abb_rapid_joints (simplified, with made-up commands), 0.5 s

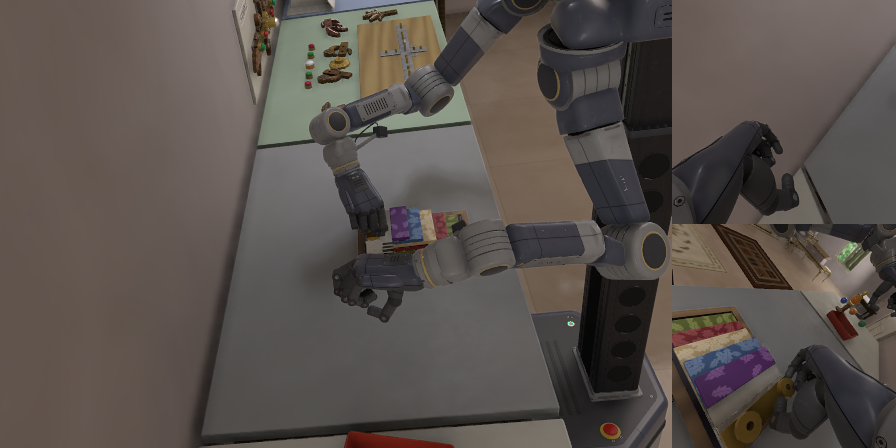R joints 0 45 -47 62 67 -87 -75, 442 69 60, 0 -1 -100, -45 89 -1, 16, tips 17 25 106, 17 69 108, 6 43 74, -10 40 66, -21 39 59. L joints -73 -33 110 104 71 -54 -52, 469 437 192, 53 10 -84, -82 29 -49, 18, tips 17 -24 107, 17 -70 108, 6 -44 74, -10 -40 66, -21 -39 60. Torso joints 620. Base. Camera 390 1211 944, 9 -80 -60, -99 -1 -14
T_ROB_R: MoveAbsJ [0.1,45.4,-46.6,62.3,66.8,-86.8,-75.3], v10, fine, tool0;
T_ROB_R: g_MoveTo 15.9;
T_ROB_R: Set_thumb [16.9,25.1,106.4];
T_ROB_R: Set_index [17.0,68.7,108.0];
T_ROB_R: Set_middle [6.0,43.4,73.7];
T_ROB_R: Set_ring [-9.7,40.4,65.6];
T_ROB_R: Set_little [-21.2,38.9,59.2];
T_ROB_L: MoveAbsJ [-73.4,-32.7,110.3,104.0,70.6,-54.4,-51.8], v10, fine, tool0;
T_ROB_L: g_MoveTo 18.1;
T_ROB_L: Set_thumb [16.8,-23.6,106.6];
T_ROB_L: Set_index [17.1,-69.8,107.8];
T_ROB_L: Set_middle [6.3,-43.6,74.4];
T_ROB_L: Set_ring [-9.8,-40.3,66.1];
T_ROB_L: Set_little [-21.4,-38.7,59.9];
Set_torso [619.8];
Set_base [0.0,0.0,0.0];

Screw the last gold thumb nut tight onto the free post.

T_ROB_R: MoveAbsJ [-13.7,60.0,-49.7,35.8,74.4,-102.2,-115.4], v300, fine, tool0;
T_ROB_R: g_MoveTo 16.3;
T_ROB_R: Set_thumb [16.8,25.1,106.4];
T_ROB_R: Set_index [17.1,67.9,107.9];
T_ROB_R: Set_middle [6.0,43.5,73.8];
T_ROB_R: Set_ring [-9.7,40.5,65.1];
T_ROB_R: Set_little [-20.9,38.9,59.0];
T_ROB_L: MoveAbsJ [-73.3,-32.6,110.2,104.2,70.5,-54.5,-51.6], v10, fine, tool0;
T_ROB_L: g_MoveTo 18.5;
T_ROB_L: Set_thumb [16.9,-23.7,106.8];
T_ROB_L: Set_index [16.9,-69.4,107.0];
T_ROB_L: Set_middle [6.3,-43.8,73.8];
T_ROB_L: Set_ring [-9.9,-40.2,65.7];
T_ROB_L: Set_little [-21.0,-38.8,59.5];
Set_base [-0.1,0.0,0.0];
